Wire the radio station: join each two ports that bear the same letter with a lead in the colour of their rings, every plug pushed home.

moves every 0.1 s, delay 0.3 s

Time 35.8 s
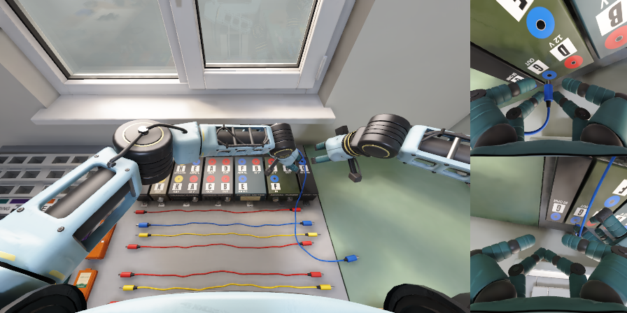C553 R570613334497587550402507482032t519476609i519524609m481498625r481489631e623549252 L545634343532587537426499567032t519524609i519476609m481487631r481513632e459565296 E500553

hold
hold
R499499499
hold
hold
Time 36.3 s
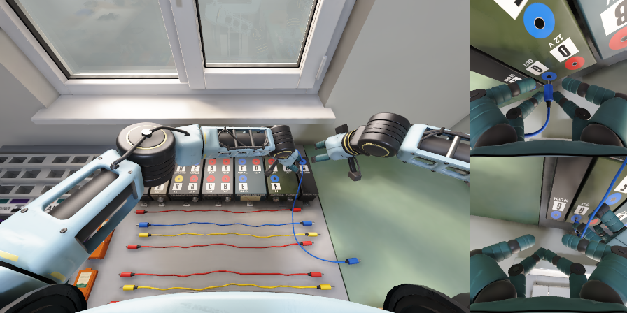C553 R570613335497586550402507483032t519476609i519524609m481498625r481489631e623549252 L546635344532587538426499567032t519524609i519476609m481487631r481513632e459566295 E500553

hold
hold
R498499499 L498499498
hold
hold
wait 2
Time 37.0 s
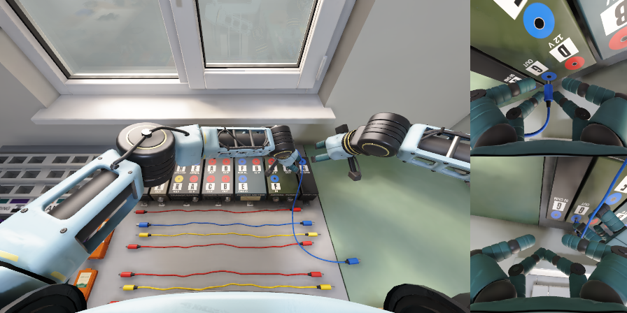C553 R570613335497586550402507483032t519476609i519524609m481498625r481489631e623549253 L546635344532587538426499567032t519524609i519476609m481487631r481513632e459566295 E500553

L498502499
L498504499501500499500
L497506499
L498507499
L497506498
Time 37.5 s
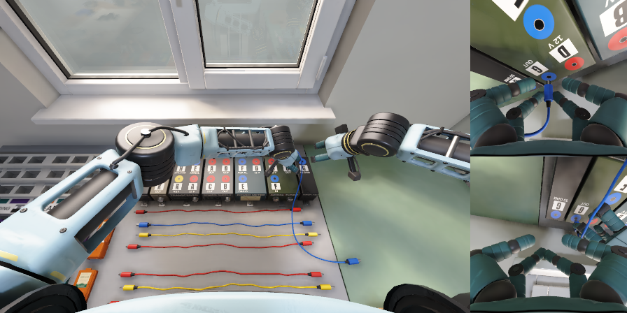C553 R570613335497586550402507483032t519476609i519524609m481498625r481489631e623549253 L545635343532587538426499567032t519524609i519476609m481487631r481513632e459566295 E500553

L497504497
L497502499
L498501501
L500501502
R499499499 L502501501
